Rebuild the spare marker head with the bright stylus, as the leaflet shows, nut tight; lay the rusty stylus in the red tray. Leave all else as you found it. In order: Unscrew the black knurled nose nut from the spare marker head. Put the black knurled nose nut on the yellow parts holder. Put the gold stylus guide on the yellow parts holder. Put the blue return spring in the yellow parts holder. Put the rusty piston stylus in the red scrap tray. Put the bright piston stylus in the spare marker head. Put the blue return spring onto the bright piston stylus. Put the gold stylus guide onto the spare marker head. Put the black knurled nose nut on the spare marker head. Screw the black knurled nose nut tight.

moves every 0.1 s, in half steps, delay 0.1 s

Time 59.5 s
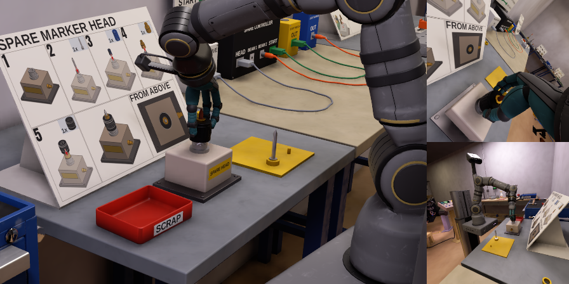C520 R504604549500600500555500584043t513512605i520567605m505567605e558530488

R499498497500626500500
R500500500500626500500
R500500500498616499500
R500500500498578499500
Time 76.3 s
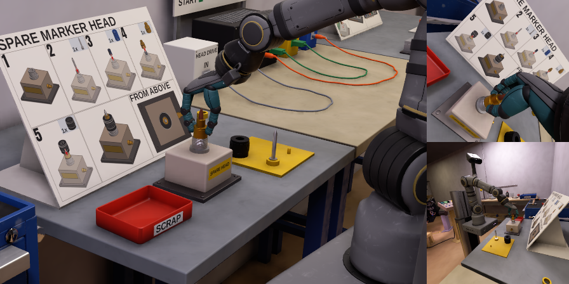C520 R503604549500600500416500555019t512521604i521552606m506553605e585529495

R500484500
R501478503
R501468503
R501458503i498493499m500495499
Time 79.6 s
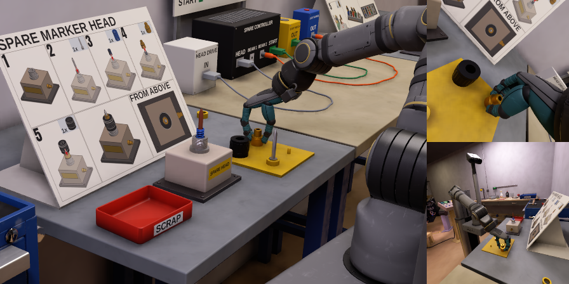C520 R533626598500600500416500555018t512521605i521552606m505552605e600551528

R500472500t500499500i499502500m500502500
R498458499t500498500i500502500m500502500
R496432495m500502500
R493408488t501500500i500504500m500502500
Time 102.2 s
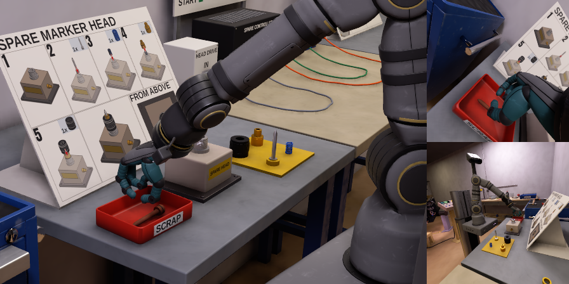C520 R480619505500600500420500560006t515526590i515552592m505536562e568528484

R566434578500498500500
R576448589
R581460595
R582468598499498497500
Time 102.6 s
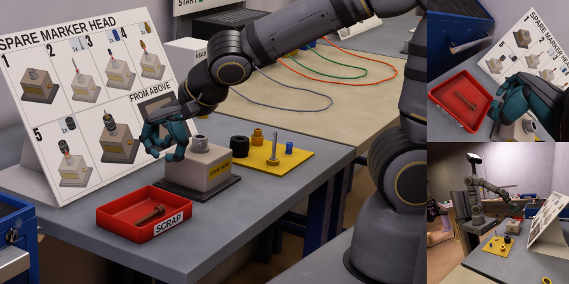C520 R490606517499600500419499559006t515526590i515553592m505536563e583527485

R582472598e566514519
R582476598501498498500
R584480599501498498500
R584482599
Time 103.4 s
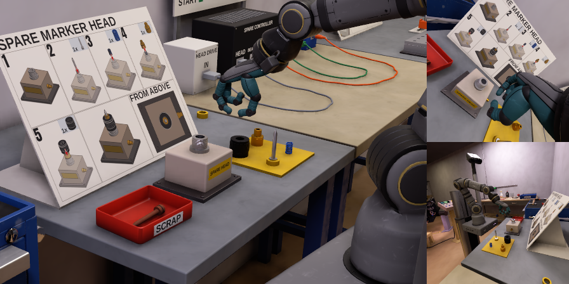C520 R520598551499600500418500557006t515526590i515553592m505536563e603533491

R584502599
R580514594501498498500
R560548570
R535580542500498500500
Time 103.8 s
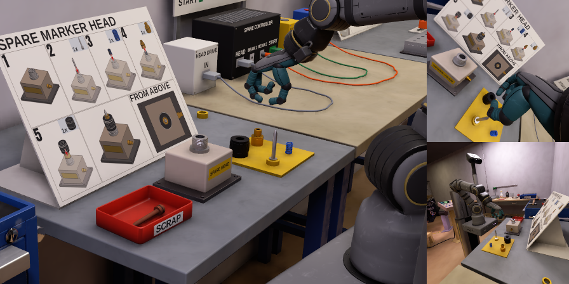C520 R535598568500600500417500556006t515526590i515553592m505536563e609537498

R512590518
R501580506500498500500
R500558500
R500540500503498499500
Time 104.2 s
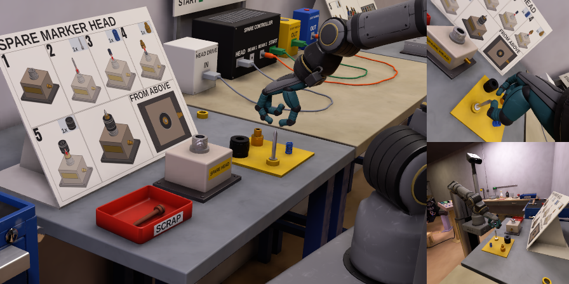C520 R539612573500600499417500555006t515526590i515553592m505536563e610540505

R500526500
R497518501
hold
hold
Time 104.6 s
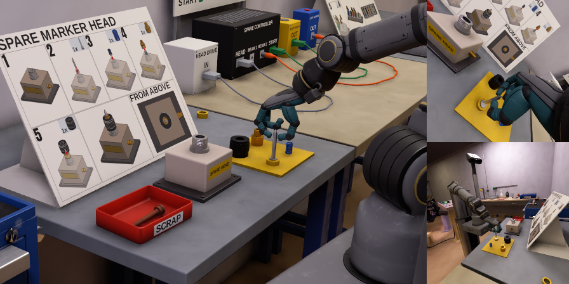C520 R539618573500600500416500554006t515526590i515553592m505536563e610541507

hold
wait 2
Rt500506500i501495500
hold
Ri500494500
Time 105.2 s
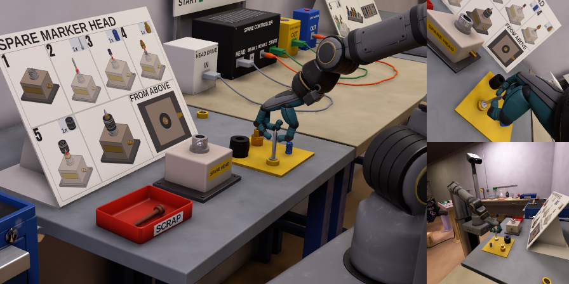C520 R539619573500600500416500554003t515528591i516551592m505536563e610541507

Rt500503500i500494500
Rt500499499i500498498
Rt500502498i501497497m500500498
R500498500m500500497
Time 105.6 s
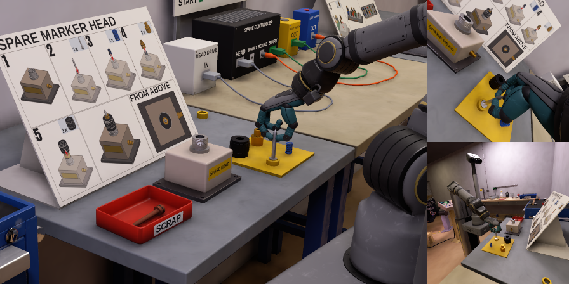C520 R539618573500600500416500554000t515530591i515547592m505536563e610541507

R500494500t500504498i500496498
R500488500m500500497
R499484502m500500497
R499476502
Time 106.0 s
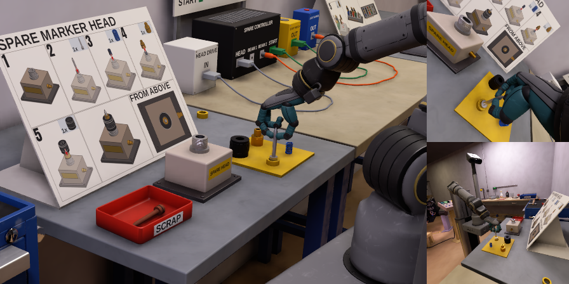C520 R539617573500600500416500554000t514530590i515547591m505536559e610541506

R499468502m500500497
R494456498
R488442492
R473426483m500501498
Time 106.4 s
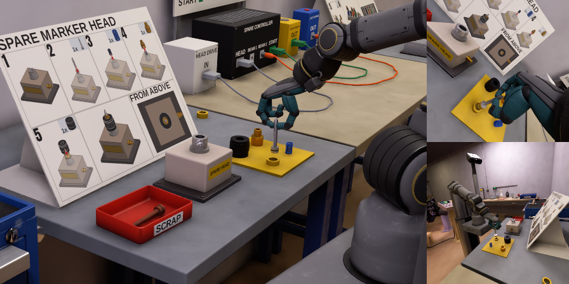C520 R539611573500600501416500554000t514530590i515547591m505536556e610540504

R456414472e486482474
R438412460
R423418450
R411430442
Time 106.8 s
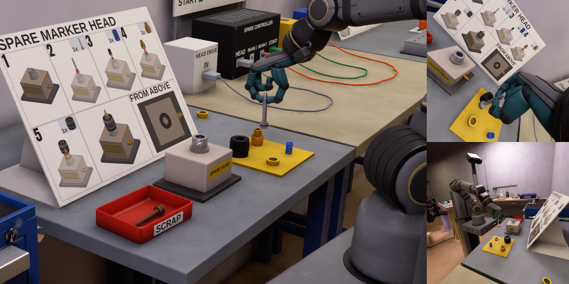C520 R531597568500600501416500554000t514530590i515547591m505537554e608537500

R403444437
R398462434
R396482433
R412506441
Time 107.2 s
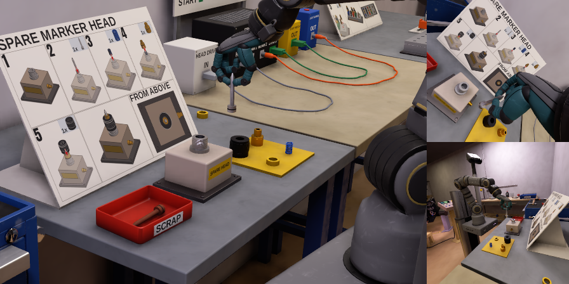C520 R514587557500600501416500554000t514530590i515547591m505537554e599532496

R436530459
R466542478e473494502
R485540490
R497530498
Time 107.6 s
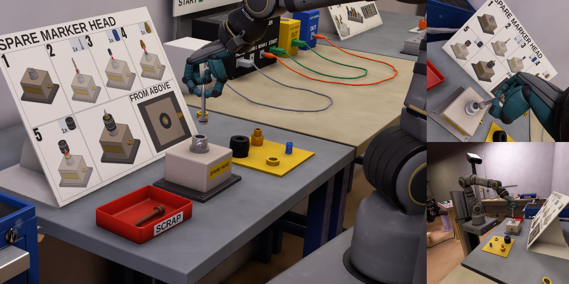C520 R503592549500600500416500554000t514530590i515547591m505537554e590529494

R499520502
R501512503
R501506503
hold
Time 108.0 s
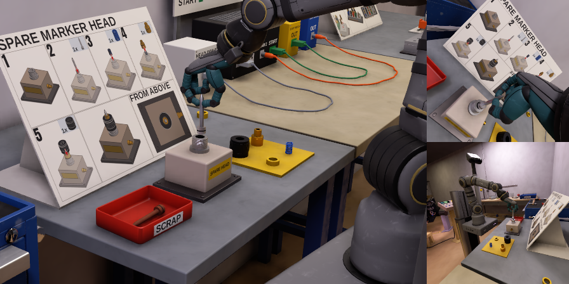C520 R503596549500600500416500554000t514530590i515547591m505537554e589529494

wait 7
R497500501
R496502502
R496504502
R496506502
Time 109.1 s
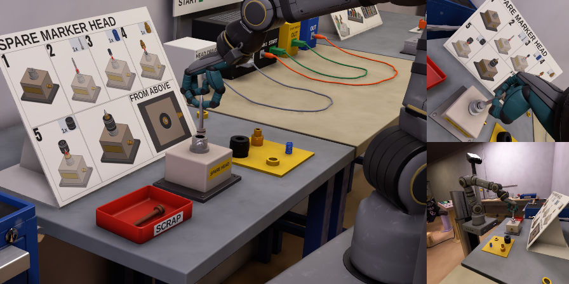C520 R503596549500600500416500554000t514530590i515547592m505537554e589529494

R497506501
R499504502
R501504503
R501504503
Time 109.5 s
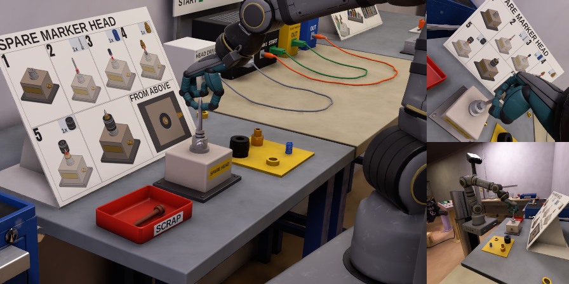C520 R502597549500600501416500554000t514530590i515547592m505537554e588529494

R499504502
R500504500
hold
R500504500
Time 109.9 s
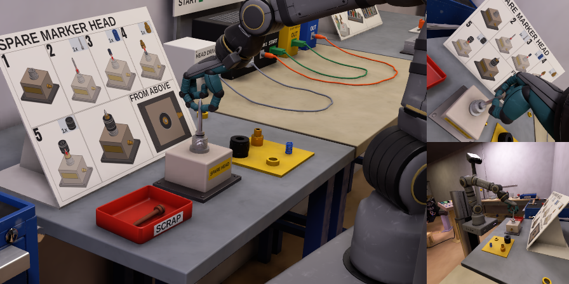C520 R502598549500600500416500554000t514530590i515547592m505537554e588529494

R499506502
R500510500
R502510501
R503512499
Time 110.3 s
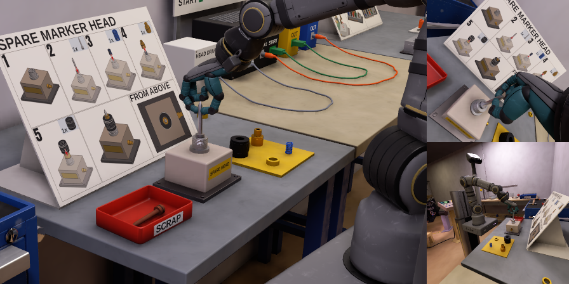C520 R503599549500600500416500554000t514530590i515547592m505537554e587529494

R502512501
R501514498
R500512500
R500508500
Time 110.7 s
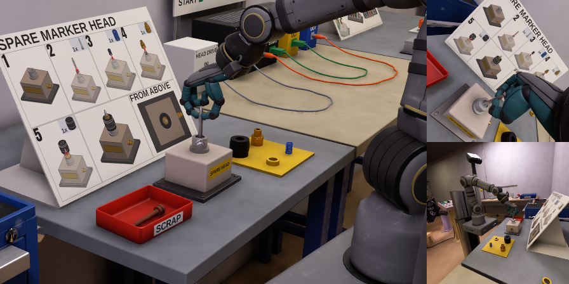C520 R503601549500600500416500554000t514530590i515547592m505537554e587529494

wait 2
Rt501504498i500497499
R500498500t500502499i500499499
R500492500t500499500i500501500
R502486501
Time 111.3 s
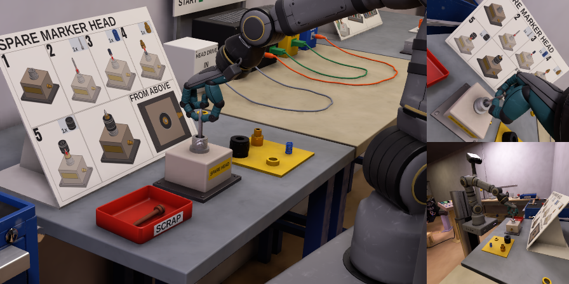C520 R503602549500600501416500554000t514530590i515547592m505537554e586528494

R501472503t500498500i500502500
R501460503t500497500i500502500
R499448502t500494500i499507500m500500502
R499444502t500493501i499508500m500499505
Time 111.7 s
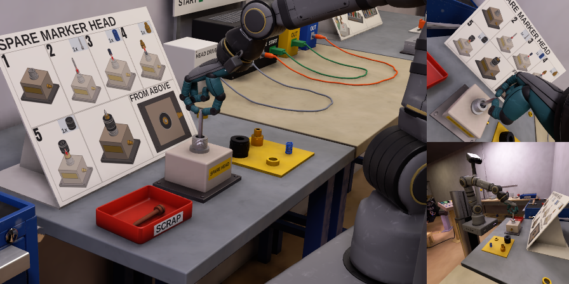C520 R503598549500600501416500554002t514529590i515549592m505537554e588529494

R500458500m500500505
R500478500498500499500t500497500m500500505
Rt500499500m500500504
hold
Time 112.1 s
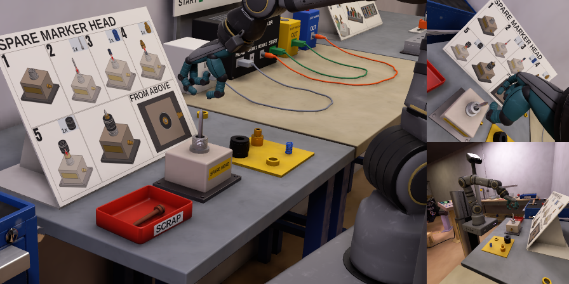C520 R503590549500600500416500554012t514522591i514557592m505537559e590529494

hold
Rt500500501i500501502m500500502
Rt500495507i500507508m499501510
Rt500483513i501520513m499510528
Rt501472512i503526511m499535540
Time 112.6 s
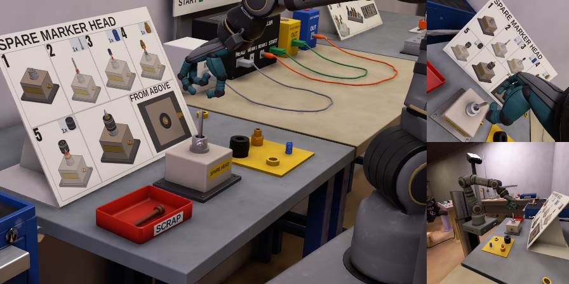C520 R503590549500600500416500554014t514521592i514559595m505536564e590529494

Rt499473506i505523505m501547533
Ri504511500m501544516
Rt498492499i503505499m501527503
hold
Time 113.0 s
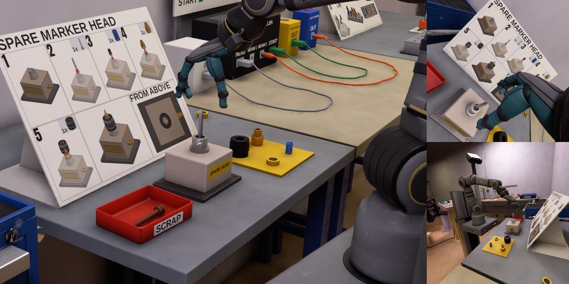C520 R503590549500600500416500554077t514493604i518587605m505578606e590529494

hold
R506484509t500507501i501497500m500496500
R517470518t500511501i501490501m500490500
R543464540t500513501i500487501m500489500
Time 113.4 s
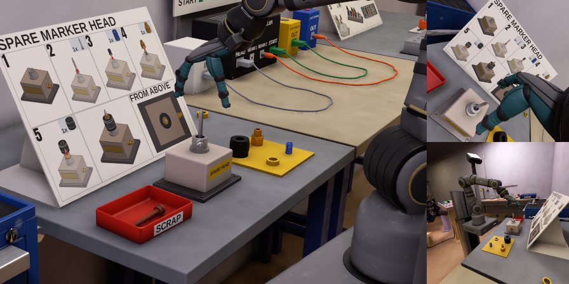C520 R503590549500600500416500554081t513491604i520587605m505589605e590529494

R571472560t500512500i500488500m500489500e546516518
R590490577t500511500i500490500m500488500e552520522
R598506585t500512500i500490500m500488500e552524526
R601522587t500513500i500489500m500488500
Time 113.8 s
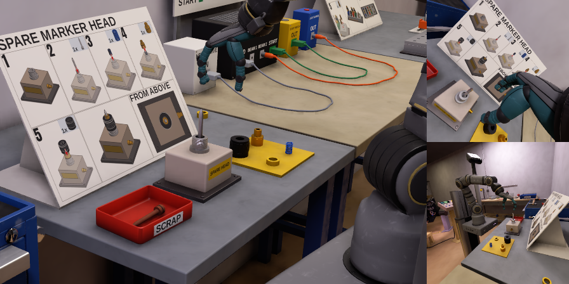C520 R514585558500600500416500554055t513506605i520572606m505575605e597531496

R599532586t500512500i500489500m500488500
R598544585t500510500i500489500m500488500
R593554581t500502499i500497499m500498499
R587568575t500499500i500497500m500498500
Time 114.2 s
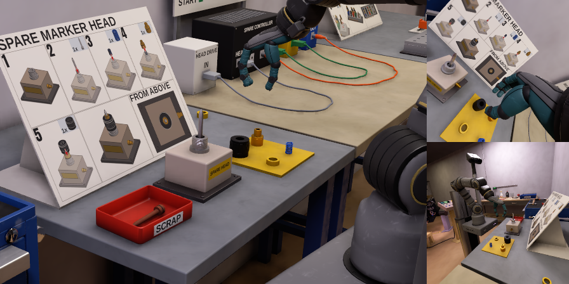C520 R531590573500600500416500554028t513519605i520560606m505560606e605536502

R578582567t500499500m500499500
R561600553t500504500i500496500m500496500
R541612536t500501500i500498500m500498500
R521606519t500502500i500498500
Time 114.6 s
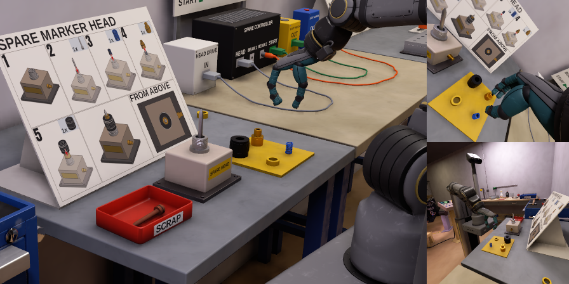C520 R546604585500600499416500554025t513520605i520557606m505558605e611543509

R507590507t500506499i500497499m500497499
R502566501t500501500i500499500m500499500
R499546502t500501500i500501500
R499528502
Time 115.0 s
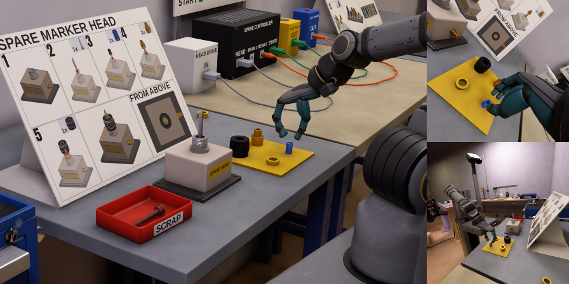C520 R549620587500600499416500554018t513524604i520554605m505555605e613548514

R498518499
R498510499
hold
hold
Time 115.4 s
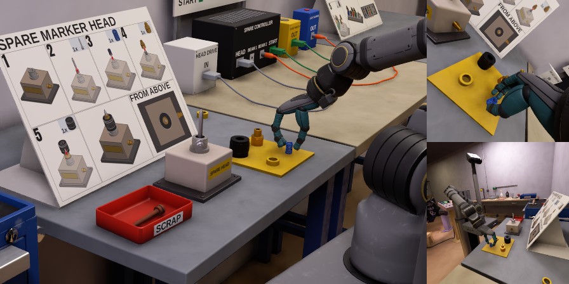C520 R548625587500600500416500554020t513523604i520556605m505556605e613549516

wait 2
Rt500504500i500494500m500495500
hold
Rt500504500i500494500m500495500
Rt500504500i500494500m500495500
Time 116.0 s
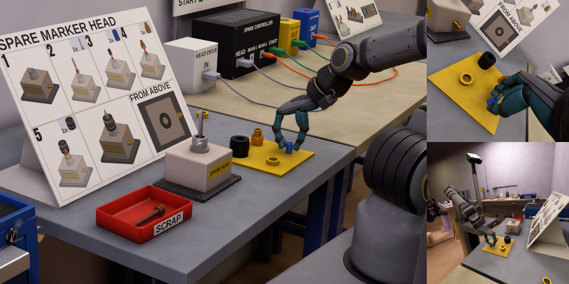C520 R549625587500600500416500554014t513526604i520552606m505553605e613549516

Rt500504500i500494500m500495500
Rt500499500i500494500m500499500
Rt500503499i499498499m500499499
Rt501508497i499497498m500497498
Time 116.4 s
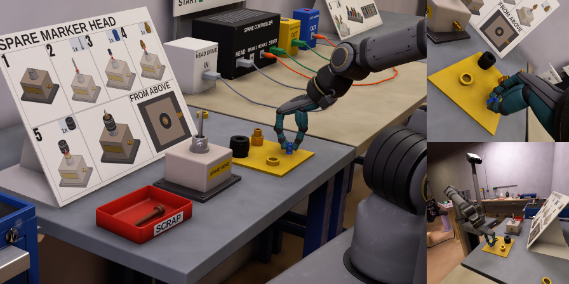C520 R548625587500600500416500554009t513527605i521547606m505549606e613549516

R499498502t501508498i499499499
R499494502t501506499m500498499
R499488502t500504499i499498499
R500484500
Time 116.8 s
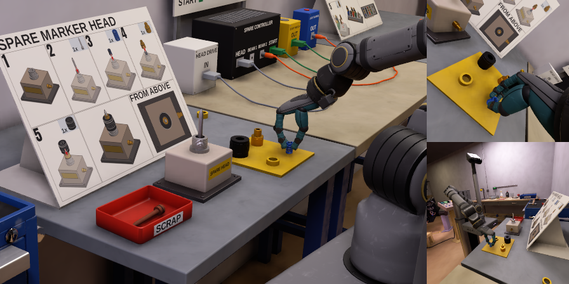C520 R548624587500600500416500554008t513528604i520548606m505549605e613549516

R500476500
R498468499
R496456500
R493444496
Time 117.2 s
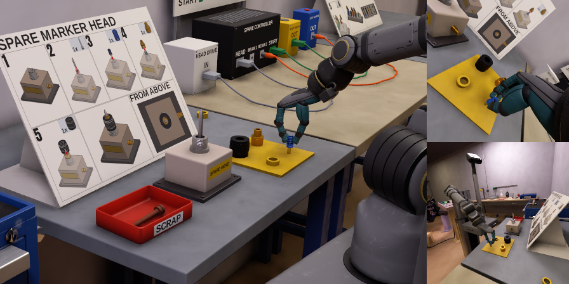C520 R549621587500600500416500554008t513528604i520547605m505549605e613547514

R484426487
R472408477
R458400466
R444400454t501506498
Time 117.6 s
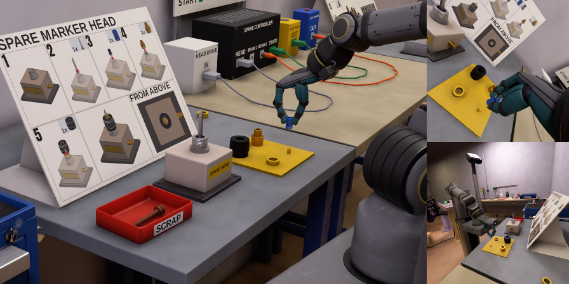C520 R546608585500600500416500554008t513528604i520547605m505549605e612543510

R433408445i500497499m500497499
R426418438t501507498
R419428434e471474467
R414436430
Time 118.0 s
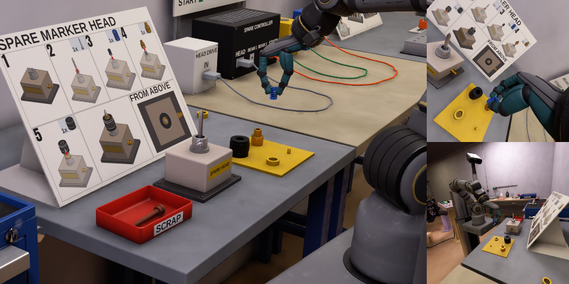C520 R536592576500600500416500554007t513528604i520547605m505549605e606537502

R412446426
R408454424
R408466421
R405480419
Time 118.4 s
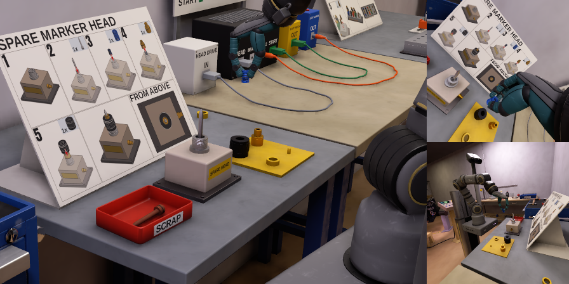C520 R520581563501600500416500555007t513529604i521547605m505550605e600533497

R415502429
R433528445
R460542467
R481546485
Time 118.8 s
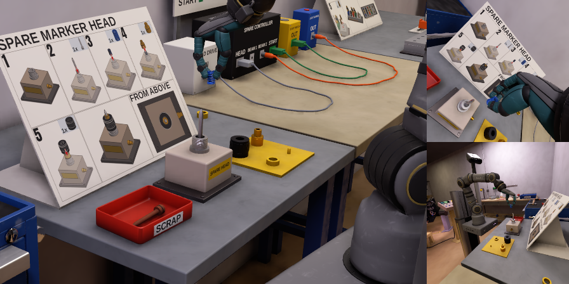C520 R505581551501600500416501555007t513529604i521547605m505550605e592530494

R493538496
R499528502
R499516502
hold
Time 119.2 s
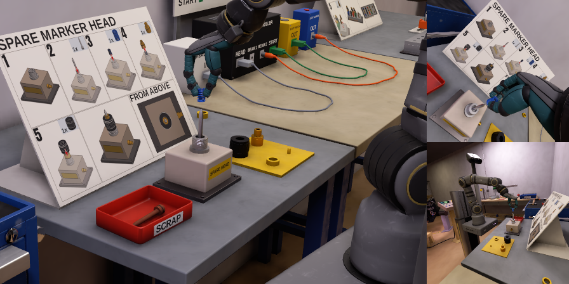C520 R503588548500600500416500554007t513529604i521547605m505550605e590529493

hold
R502500501
hold
hold
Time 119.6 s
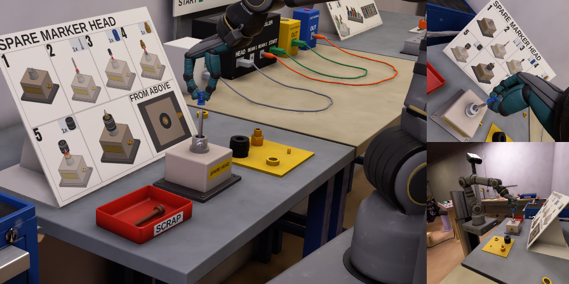C520 R503589548500600500416500554007t513529604i521547605m505550605e590529493

hold
R499500502
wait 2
R500504500
R502508501
R502514501
R502520501
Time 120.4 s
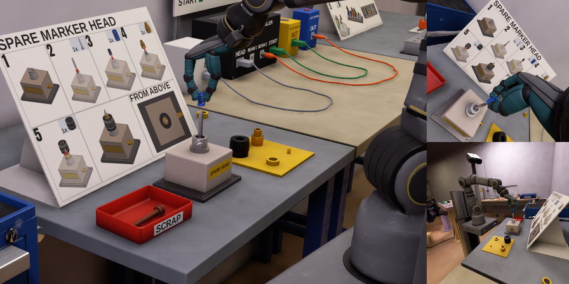C520 R503589548500600500416500554007t513529604i521547605m505550605e590529493

R500530500t500505499i499496499m500496498
R500538500e494500506
R499546502
R499548502
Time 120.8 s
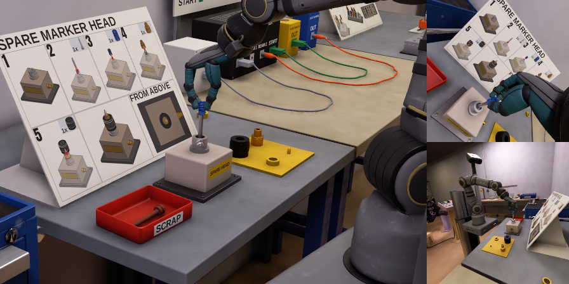C520 R503594548500600500416500554007t513528604i520547606m505549605e589529493

R501544503
R502536501
R502528501
R499520502
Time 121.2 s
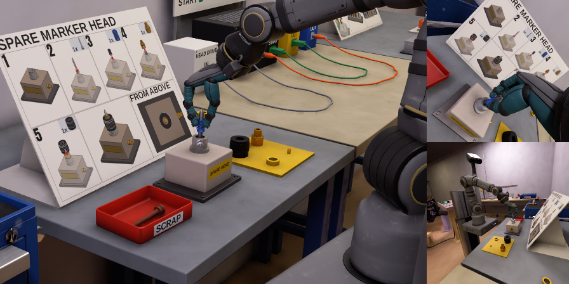C520 R503602548500600500416500554007t513528604i520547606m505549605e587528494

R499516502
R499512502t501507498i499497499
Rt501506498i499498499m500497499
hold
